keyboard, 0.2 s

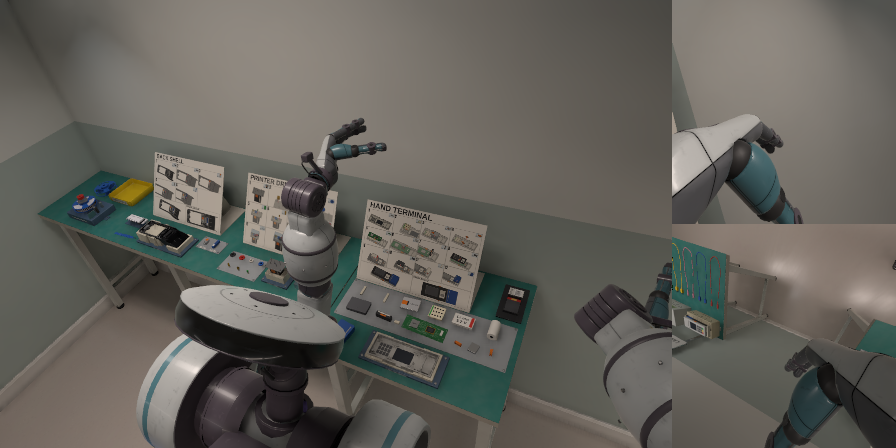R 540 772 583, 71 8 70, 6 98 -16, 119, tips 21 -14 152, 30 130 154, 6 130 155. L 6 598 1046, 94 -10 33, 33 -3 -94, 119, tips 21 14 152, 30 -130 154, 6 -130 154. Base. Camera 1259, -9 64 76, 99 13 0

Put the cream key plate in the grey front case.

R> d2 f15 w3 i7 e4 j8
